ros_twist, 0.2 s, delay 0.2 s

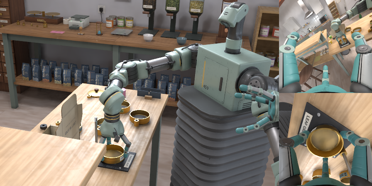R 569 -1 35, -1 0 -100, 76 -65 0, 93, tips 0 -54 147, 45 25 147, -50 28 147. L 269 339 344, 80 -60 -7, -60 -80 -4, 142, tips 0 82 147, 71 -41 147, -71 -41 147. Base. Camera 1004 1058 801, -42 -81 -40, -90 44 4

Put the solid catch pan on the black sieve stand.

right_twist: {linear: {x: 0.001, y: -0.004, z: 0.008}, angular: {x: 0.00, y: 0.00, z: 0.00}}
right_gripper: {position: 0.098}
right_thumb: {thumb_x: 0.000, thumb_y: -0.014, thumb_z: 0.001}
right_index: {index_x: 0.019, index_y: 0.007, index_z: 0.000}
right_middle: {middle_x: -0.013, middle_y: 0.012, middle_z: 0.000}
left_twist: {linear: {x: 0.000, y: 0.000, z: 0.000}, angular: {x: 0.00, y: 0.00, z: 0.00}}
left_gripper: {position: 0.142}
left_thumb: {thumb_x: 0.000, thumb_y: 0.000, thumb_z: 0.000}
left_index: {index_x: 0.000, index_y: 0.000, index_z: 0.000}
left_middle: {middle_x: 0.000, middle_y: 0.000, middle_z: 0.000}
cmd_vel: {linear: {x: 0.000, y: 0.000}, angular: {z: 0.00}}
